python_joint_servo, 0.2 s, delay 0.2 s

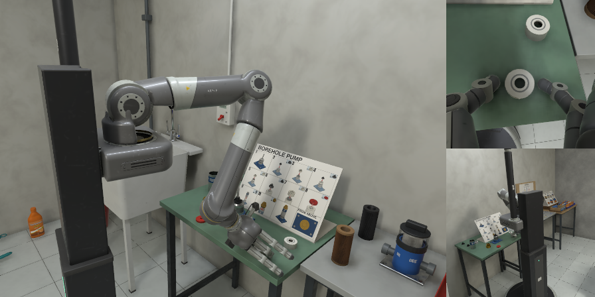R joints 10 79 -25 131 -1 -93 127, 430 -188 25, 67 0 -75, 5 -100 5, 61, tips 0 -46 176, 30 120 161, 0 38 178, -30 122 160. Torso joints 936. Base. Camera -174 -838 659, 53 79 -30, 84 -55 4
arm.servo_j([0.168, 1.381, -0.441, 2.295, -0.011, -1.621, 2.220])
arm.gripper.move(0.061)
arm.move_thumb(0.000, -0.046, 0.176)
arm.move_index(0.030, 0.120, 0.161)
arm.move_middle(0.000, 0.038, 0.178)
arm.move_ring(-0.030, 0.122, 0.160)
torso.move(0.936)
base.move(0.000, 0.000, 0.000)

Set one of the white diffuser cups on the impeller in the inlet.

arm.servo_j([0.170, 1.382, -0.440, 2.293, -0.012, -1.625, 2.219])
arm.gripper.move(0.048)
arm.move_thumb(0.000, -0.036, 0.176)
arm.move_index(0.030, 0.125, 0.157)
arm.move_middle(0.000, 0.030, 0.178)
arm.move_ring(-0.030, 0.125, 0.157)
